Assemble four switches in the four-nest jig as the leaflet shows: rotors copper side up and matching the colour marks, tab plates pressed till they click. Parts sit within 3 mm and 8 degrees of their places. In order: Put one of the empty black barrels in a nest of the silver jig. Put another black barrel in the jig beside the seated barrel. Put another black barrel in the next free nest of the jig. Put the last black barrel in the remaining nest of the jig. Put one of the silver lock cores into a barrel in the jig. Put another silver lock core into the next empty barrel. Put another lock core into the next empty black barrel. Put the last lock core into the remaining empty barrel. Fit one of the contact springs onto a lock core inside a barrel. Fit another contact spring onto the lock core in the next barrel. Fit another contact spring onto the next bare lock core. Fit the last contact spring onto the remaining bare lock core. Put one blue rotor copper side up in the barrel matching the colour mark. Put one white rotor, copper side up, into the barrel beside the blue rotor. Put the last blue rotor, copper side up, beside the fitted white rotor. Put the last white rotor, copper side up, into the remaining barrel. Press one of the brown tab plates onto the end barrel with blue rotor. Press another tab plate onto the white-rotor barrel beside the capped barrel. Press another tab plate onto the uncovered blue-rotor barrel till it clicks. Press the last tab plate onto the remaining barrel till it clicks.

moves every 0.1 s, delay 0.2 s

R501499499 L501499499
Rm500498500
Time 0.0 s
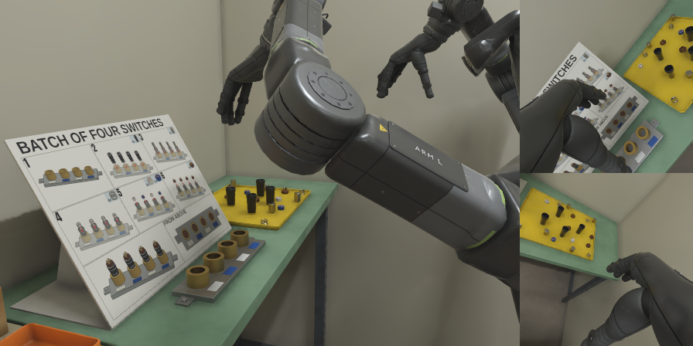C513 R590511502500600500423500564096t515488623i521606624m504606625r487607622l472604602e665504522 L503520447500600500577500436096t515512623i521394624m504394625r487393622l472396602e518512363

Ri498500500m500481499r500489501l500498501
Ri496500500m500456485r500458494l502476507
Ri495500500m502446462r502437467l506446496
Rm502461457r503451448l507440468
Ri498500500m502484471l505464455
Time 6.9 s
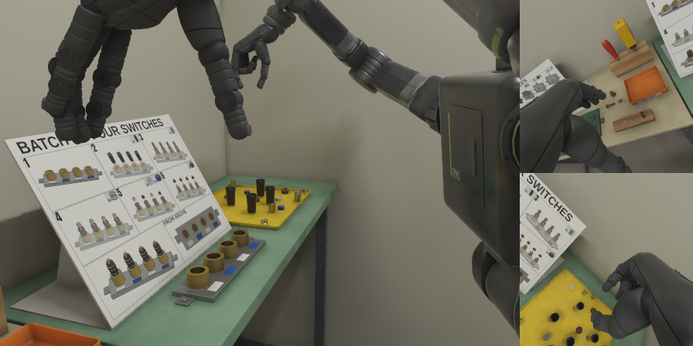C513 R498510503500600500401500515022t515521624i515573626m506543574r490540566l479539559e581501537 L486509326500600500599500487096t515512623i521394624m504394625r487393622l472396602e550511278

R501559500e516519507
R501559500e514517507
R501559500500501501500e513516505
R501558500
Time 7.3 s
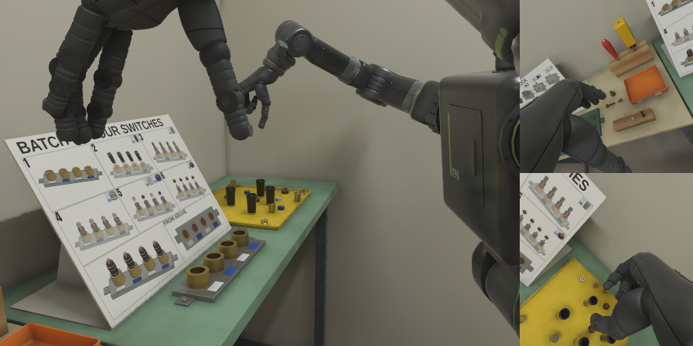C513 R498534503500600500401500516024t515520624i515574626m506543574r490540566l479539560e586509540 L486509327500600500599500487096t515512623i521394624m504394625r487393622l472396602e549511278

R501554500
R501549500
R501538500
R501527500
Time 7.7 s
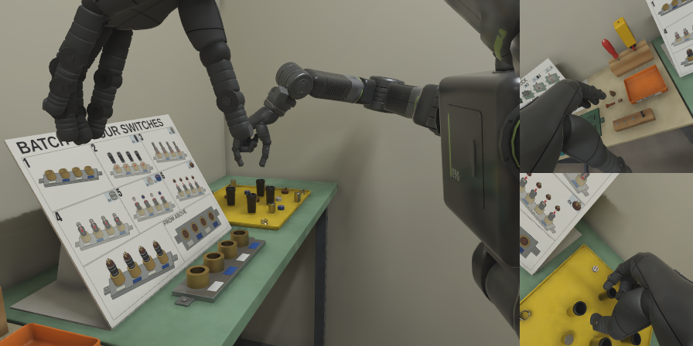C513 R498556503500600500401500517024t515520624i515574626m506543574r490540566l479539560e589515541 L486509327500600500599500487096t515512623i521394624m504394625r487393622l472396602e549511278

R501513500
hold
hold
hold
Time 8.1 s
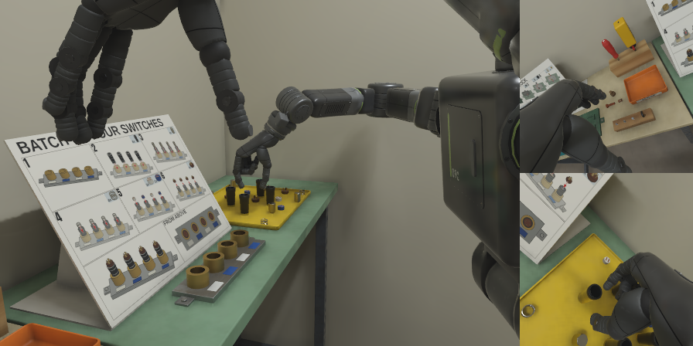C513 R498566503500600500401500517024t515520624i515574626m506543574r490540566l479539560e590517541 L486509327500600500599500487096t515512623i521394624m504394625r487393622l472396602e549511278

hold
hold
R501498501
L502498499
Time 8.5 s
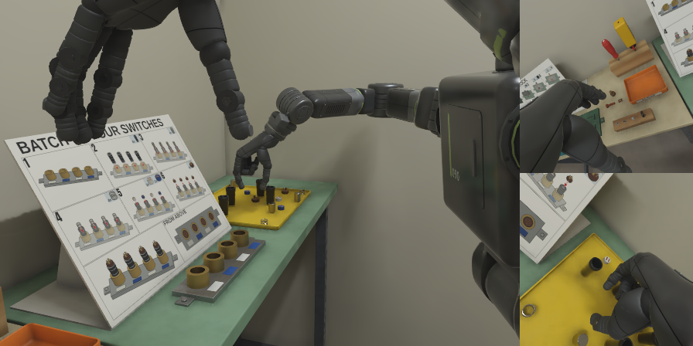C513 R498566503500600500401500517024t515520624i515574626m506543574r490540566l479539560e590517541 L486509327500600500599500487096t515512623i521394624m504394625r487393622l472396602e549511278

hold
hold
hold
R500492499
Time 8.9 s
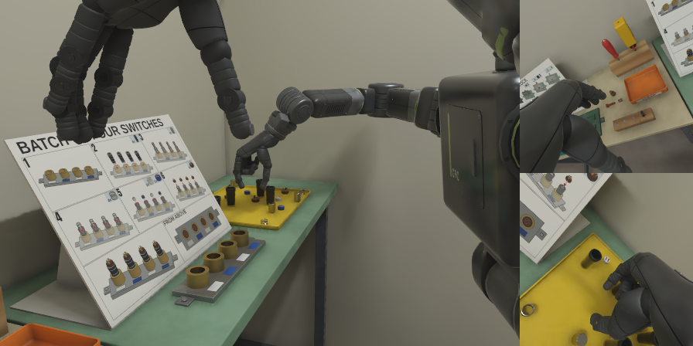C513 R498566504500600500401500517024t515520624i515574626m506543574r490540566l479539560e590517541 L486509326500600500599500487096t515512623i521394624m504394625r487393622l472396602e550511278

R498486499
R492484498
R485486496
R475489494
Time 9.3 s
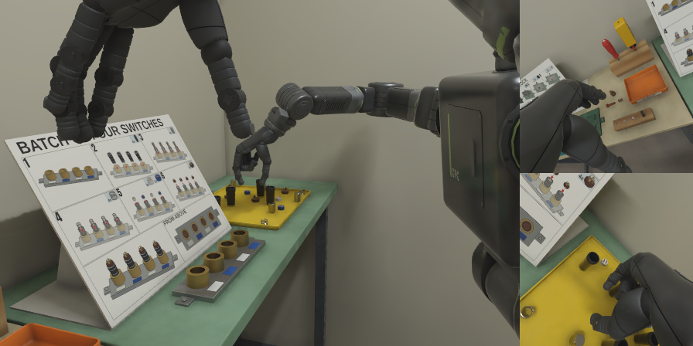C513 R497562503499600500401499517024t515520624i515574626m506543574r490540566l479539560e589516541 L486509326500600500599500487096t515512623i521394624m504394625r487393622l472396602e550511278

R468493492e469490491
R466498491e467492489
R468502492
R474508493
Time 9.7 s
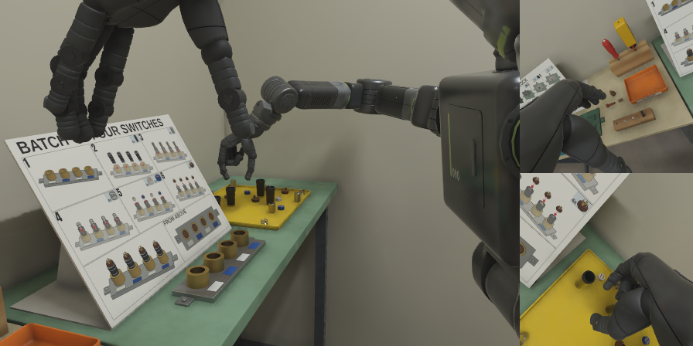C513 R485559501500600500401500517024t515520624i515574626m506543574r490540566l479539560e577513538 L486509326500600500599500487096t515512623i521394624m504394625r487393622l472396602e550511278

R480511495 L501499501
R488513497
R494513499
R499509499
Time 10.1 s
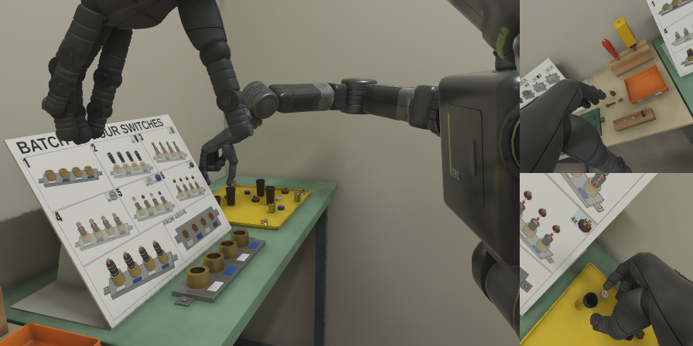C513 R476564498500600500401500517024t515520624i515574626m506543574r490540566l479539560e569514535 L486509326500600500599500487096t515512623i521394624m504394625r487393622l472396602e550511278

hold
R501499500499500500500
hold
hold
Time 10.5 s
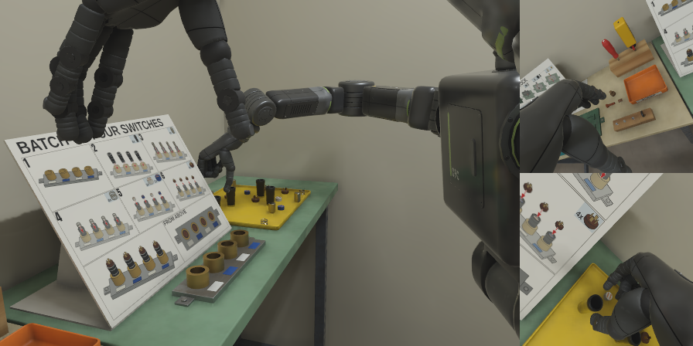C513 R475566498500600500401500517024t515520624i515574626m506543574r490540566l479539560e568515534 L486509326500600500599500487096t515512623i521394624m504394625r487393622l472396602e550511278

hold
R500504500
R500509501
R500514501
R500514501
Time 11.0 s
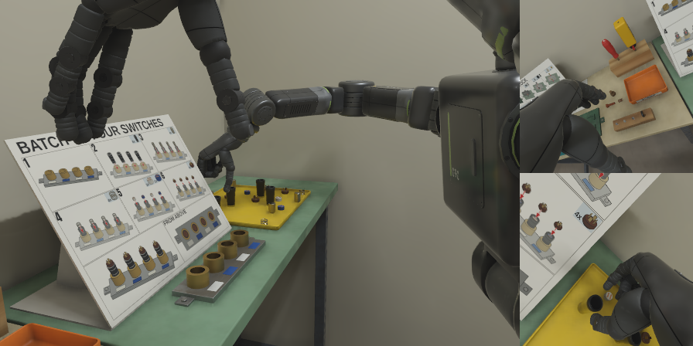C513 R475567498500600499401500517024t515520624i515574626m506543574r490540566l479539560e568516534 L486509326500600500599500487096t515512623i521394624m504394625r487393622l472396602e550511278

R500513500
R501510500
R501505500
hold
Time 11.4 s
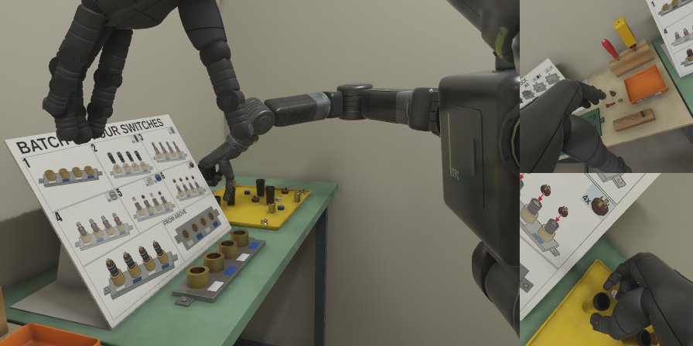C513 R475573498500600499401500517024t515520624i515574626m506543574r490540566l479539560e568518534 L486509326500600500599500487096t515512623i521394624m504394625r487393622l472396602e550511278

hold
hold
Rt500506500i500493500
Rt500512500i501487500
Rt500513500i501486500
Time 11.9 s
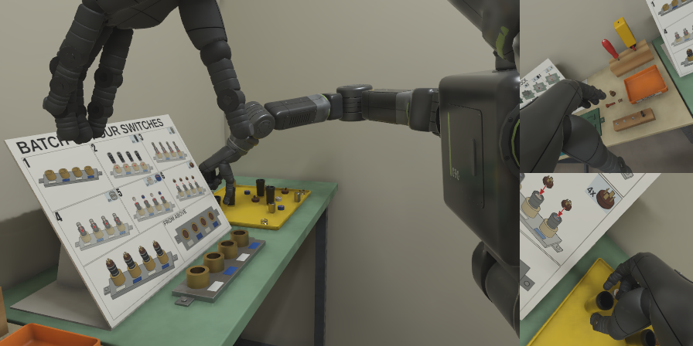C513 R475574498500600499401500517022t515521625i515572626m506543574r490540566l479539560e568518534 L486509326500600500599500487096t515512623i521394624m504394625r487393622l472396602e550511278

Rt500511500i500493500
Rt500504499i500494498r500500499
Rt501509496i502487495m500500497r500500497l500500498
Rt501516494i503481493
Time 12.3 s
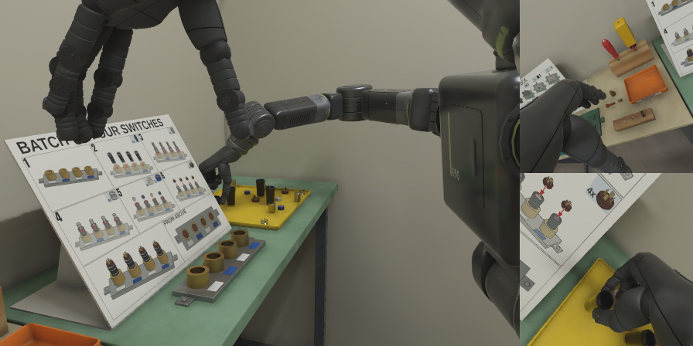C513 R475574498500600499401500517011t515528626i515565627m506543574r490540566l479539560e568518534 L486509326500600500599500487096t515512623i521394624m504394625r487393622l472396602e550511278

Rt502518494m500500497r500500497l501500497
R501496500t502520494m500500497r500500497
R501490500i503483494m500500497r500500497l501501497
R502481500t502518494m500500497r500500497
